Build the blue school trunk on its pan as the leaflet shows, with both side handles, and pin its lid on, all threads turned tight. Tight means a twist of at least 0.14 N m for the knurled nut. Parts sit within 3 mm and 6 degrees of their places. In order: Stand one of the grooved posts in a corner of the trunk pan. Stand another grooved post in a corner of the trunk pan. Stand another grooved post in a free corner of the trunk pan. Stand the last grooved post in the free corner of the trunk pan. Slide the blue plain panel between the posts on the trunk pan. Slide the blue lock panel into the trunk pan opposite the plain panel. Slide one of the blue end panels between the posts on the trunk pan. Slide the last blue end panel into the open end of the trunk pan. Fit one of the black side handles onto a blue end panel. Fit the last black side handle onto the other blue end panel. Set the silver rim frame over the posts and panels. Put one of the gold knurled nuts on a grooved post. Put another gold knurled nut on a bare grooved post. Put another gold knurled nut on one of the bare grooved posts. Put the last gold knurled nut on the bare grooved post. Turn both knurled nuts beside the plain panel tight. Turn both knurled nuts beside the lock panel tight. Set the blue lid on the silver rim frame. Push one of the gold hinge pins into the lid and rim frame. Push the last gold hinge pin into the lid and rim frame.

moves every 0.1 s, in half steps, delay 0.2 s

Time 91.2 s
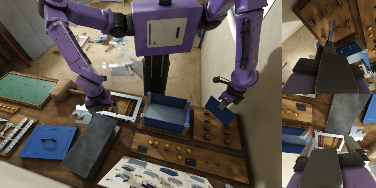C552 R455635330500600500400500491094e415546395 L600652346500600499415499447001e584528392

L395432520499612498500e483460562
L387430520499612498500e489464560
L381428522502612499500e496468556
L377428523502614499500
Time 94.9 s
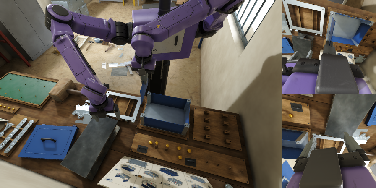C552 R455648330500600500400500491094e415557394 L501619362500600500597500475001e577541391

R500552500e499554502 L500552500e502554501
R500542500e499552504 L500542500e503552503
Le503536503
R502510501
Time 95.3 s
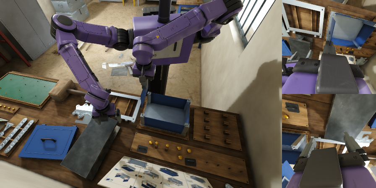C552 R455657330500600500400500491094e415566394 L501628362500600500597500475001e577550391

hold
hold
hold
R500502500
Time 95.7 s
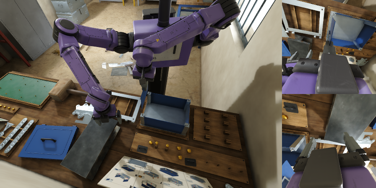C552 R455659330500600500400500491094e415570395 L501630362500600500597500475001e577555391

hold
L500472500
L500420500
L500370500
L501342502
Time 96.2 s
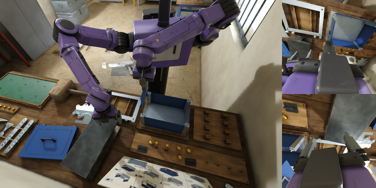C552 R455659330500600500400500491094e415570395 L501630362500600500597500475001e577555392

L501382504500502500500
L501466504
L501556502
L500622500
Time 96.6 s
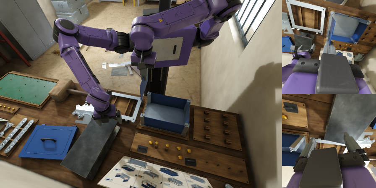C552 R455659330500600500400500491094e415570395 L501611362500600499597500475001e578550397

L499652498
L500666500
L501642502
L501592502
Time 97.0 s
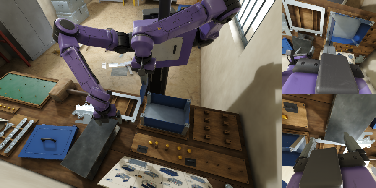C552 R455659330500600500400500491094e415570395 L501619362500600500597499475001e577553394

L501544502
hold
hold
hold
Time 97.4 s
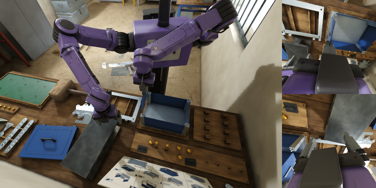C552 R455659330500600500400500491094e415570395 L501640362500600500597500474001e575557390

L500504500
L500510500502500501500
L500516500
L502520501
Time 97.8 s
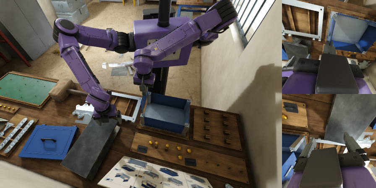C552 R455659330500600500400500491094e415570395 L501640362500600500597500474001e575557390

L502522501
L501522502
hold
L500508500
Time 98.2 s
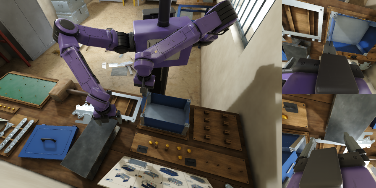C552 R455659330500600500400500491094e415570395 L501643362500600501597500474001e575559388

hold
hold
hold
L500522500
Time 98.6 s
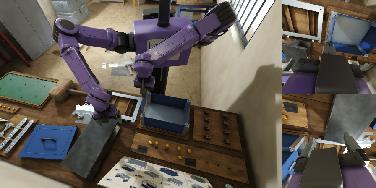C552 R455659330500600500400500491094e415570395 L501645362500600501597500474001e575559388

L500544500
L501564502
L500568500
L500570500
L500570500
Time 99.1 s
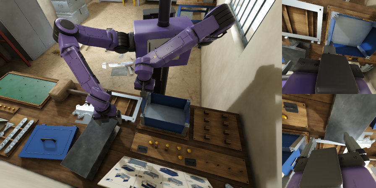C552 R455659330500600500400500491094e415570395 L501649362500600501597500474001e574561387

L500570500
L500568500
L500556500
L500540500
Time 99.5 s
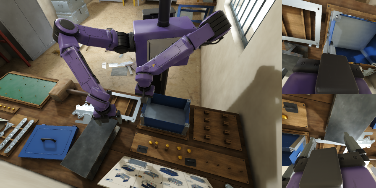C552 R455659330500600500400500491094e415570395 L501662362500600501597500475001e571566384

hold
hold
hold
L502502499
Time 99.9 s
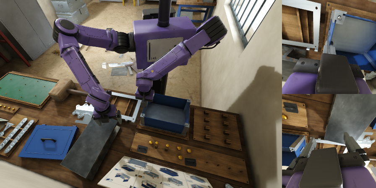C552 R455659330500600500400500491094e415570395 L501669362500600501597500474001e568569383

hold
hold
R535516479516512497462 L500502500500500500529
R574534454530524495500 L500496500
R611552431536530493500 L502470499
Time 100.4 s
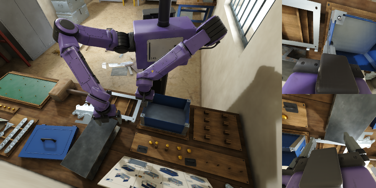C552 R455659330500600500400500491094e415570395 L501670362500600500597501474001e569569383

R632560420534528494500e634550363 L505438496502494499500
R640562417530526495500e637574374 L511418496502466499500
R637560421528524496500 L518414499500436500500
R623554431530524495500 L532426494499420498500
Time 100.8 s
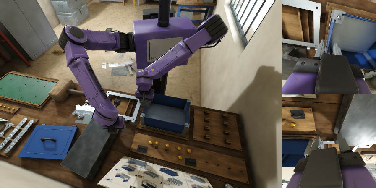C552 R468666321503599517400502504056e431572377 L501666362500600500597500475029e570567384

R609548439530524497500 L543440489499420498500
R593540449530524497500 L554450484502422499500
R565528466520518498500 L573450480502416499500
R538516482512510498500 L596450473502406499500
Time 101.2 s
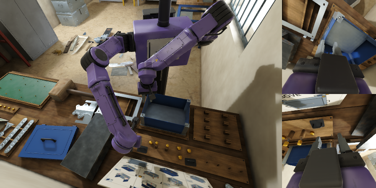C552 R488674310507594533402501518056e453588361 L505654361500600500599500511029e573558390

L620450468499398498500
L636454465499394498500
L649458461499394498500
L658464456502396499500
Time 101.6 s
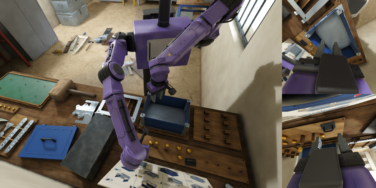C552 R496678305511590541403500525056e466600358 L519646357500600500582500557029e580549397

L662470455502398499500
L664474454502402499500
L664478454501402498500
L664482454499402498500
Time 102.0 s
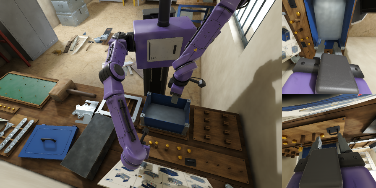C552 R497678305511590541403500525056e466601358 L543640351499600500538500593029e591543405

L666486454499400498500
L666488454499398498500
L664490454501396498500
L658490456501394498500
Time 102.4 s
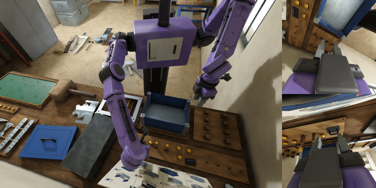C552 R497678305511590541403500526056e466601358 L568637344499600500484500599029e598540411

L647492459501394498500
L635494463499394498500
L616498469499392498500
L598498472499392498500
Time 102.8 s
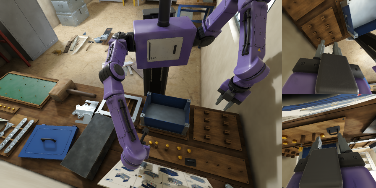C552 R497678305511591541403500526056e466601358 L593635337499600500433499574029e601541411

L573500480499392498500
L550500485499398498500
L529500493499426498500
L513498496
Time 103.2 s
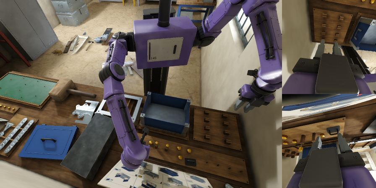C552 R497678305511591541403500526056e466601358 L610635332499600500403499523029e600543407

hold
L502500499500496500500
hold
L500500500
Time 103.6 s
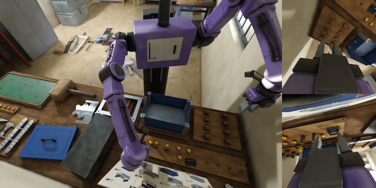C552 R497678305511590541403500526056e466601358 L614635331500600500400500492029e597543405

R492500515
R482500543498498501500
R477498555
R482498545
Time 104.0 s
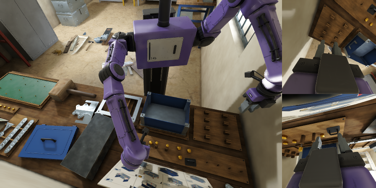C552 R497678306511590541403500525056e465600358 L614635331500600500400500491029e597543405

hold
hold
R501500502
hold
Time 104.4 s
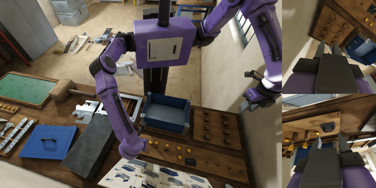C552 R493678312510591540403500525056e458592360 L614634331500600500400500491029e597543405

R501502502
R501520502502498499500
R500542500
R500556500
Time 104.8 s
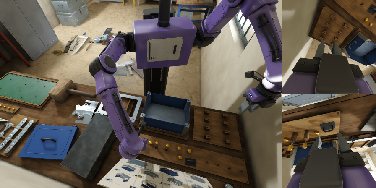C552 R494678313510591540403500525056e458592360 L614635331500600500400500491029e597543405

R500558500
R500546500
R500530500
R500516500
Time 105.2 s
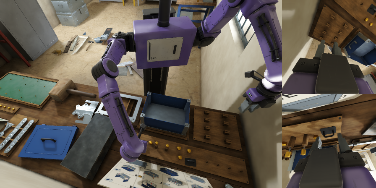C552 R494685313510590542403500524056e459597359 L614635331500600500400500491029e597543405

hold
hold
R500500500498500501460
R500500500500500500460e492504502
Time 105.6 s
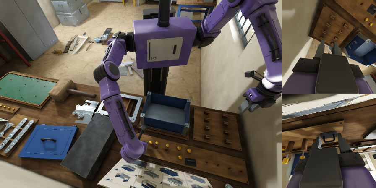C552 R494689313510590542403500524056e460599358 L614635331500600500400500491029e597543405

R500498500500500500460
R500500500500500500490
R500500500500500500490
R500500500500500500490
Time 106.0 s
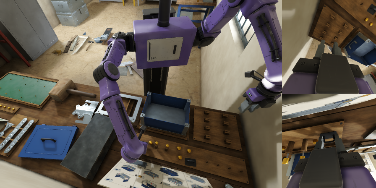C552 R494689313510591541403500524038e460600358 L614635331500600500400500491029e597543405

hold
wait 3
R500480500
R501460502497496497500
R503434503488480474500
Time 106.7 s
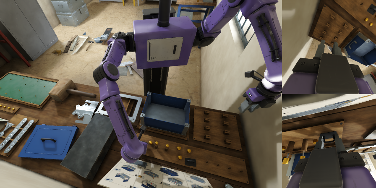C552 R494689313510591541403500524038e460600358 L614635331500600500400500491029e597543405

R509418510474458449500
R516410518462442432500
R520408532454434424500e357458560
R524412543447434424500e353480572
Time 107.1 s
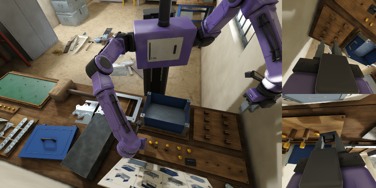C552 R494679313519591536402516511038e453593360 L614635331500600500400500491029e597543405

R527416554442434426500e354502582
R530422564435436430500e362518590
R530426572429436432500e372538595
R530432579424440435500
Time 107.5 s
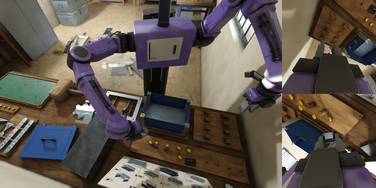C552 R498666320545586522420550467038e431588370 L614635331500600500400500491029e597543405

R530440583421444439500
R528446585415448442500
R529452587410452444500
R529458587404456446500
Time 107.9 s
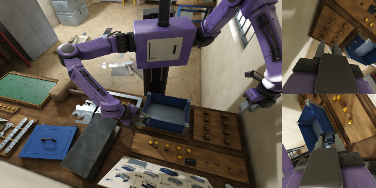C552 R502657331566574509452552429038e411594386 L614635331500600500400500491029e597543405

R528470592405462450500
R528496604428474463500
R526522613456486478500
R519526588
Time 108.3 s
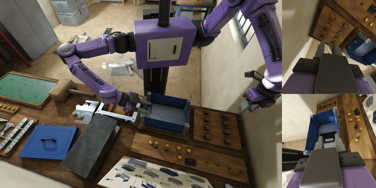C552 R507650346587549495488512402038e400604403 L614635331500600500400500491029e597543405

R512518553
hold
R502502506
hold
